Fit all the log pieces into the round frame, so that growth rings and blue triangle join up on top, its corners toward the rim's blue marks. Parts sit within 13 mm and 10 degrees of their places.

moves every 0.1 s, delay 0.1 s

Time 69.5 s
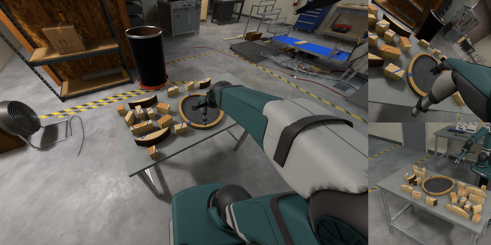C549 R521612362499600500486500599096t515488623i521606624m504606625e541533251

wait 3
Re500497501
hold
R500501500e500493503
Re499490504
Re499489504
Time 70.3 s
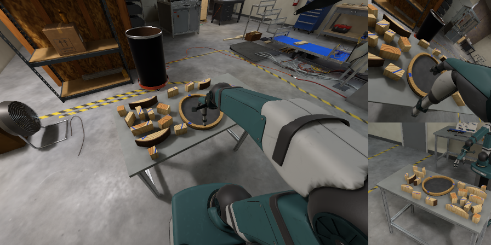C549 R521614362499600500486500599096t515488623i521606624m504606625e541533251

Re499489504
Re499488505
Re499486506
Re499485507
Re499484508
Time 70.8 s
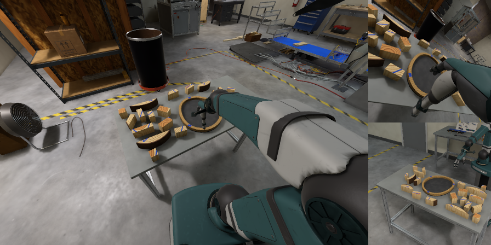C549 R521620362499600500486500599096t515488623i521606624m504606625e540533254

Re499483509
Re499482510
Re498481511
Re498480512
R500501500e498479514
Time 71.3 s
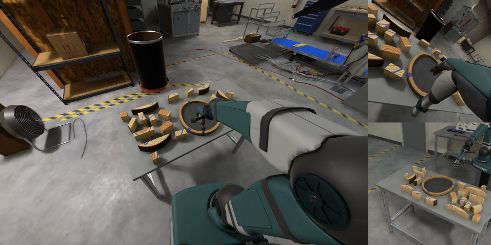C549 R521630362499600500486500599096t515488623i521606624m504606625e540533259

Re498479515
Re498479515
Re498479516
Re498479517
Re498480518
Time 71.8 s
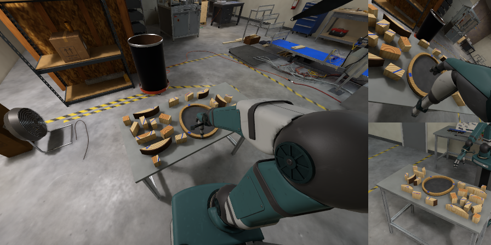C549 R521641362499600500486500599096t515488623i521606624m504606625e538532267

Re498481518
Re497481519
Re497482520
Re497482521
Re497483521
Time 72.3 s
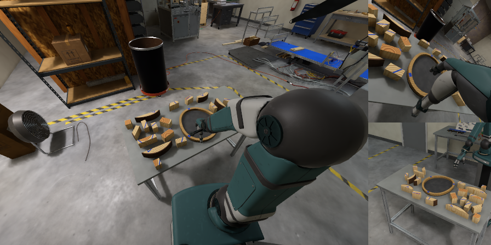C549 R521652362499600500486500599096t515488623i521606624m504606625e537533277

Re497484521
Re497485522
Re497485522
Re497486523
Re497487523
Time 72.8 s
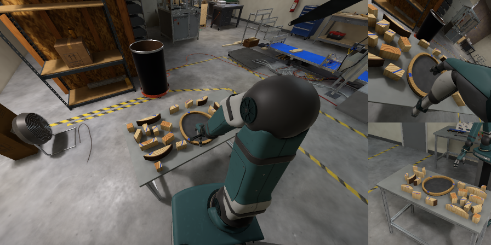C549 R521663362499600500486500599096t515488623i521606624m504606625e535535289

Re497488523
Re497489523
Re497489523
R500499500e497490523
Re497491524
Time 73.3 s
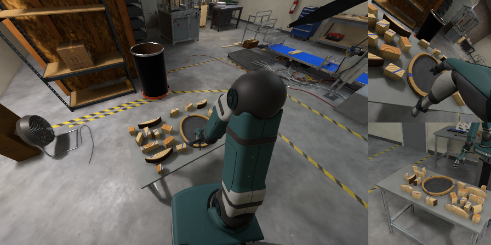C549 R521674362499600500486500599096t515488623i521606624m504606625e533539302

Re497492524
Re497493524
Re497494522
Re498496519
Re498497515
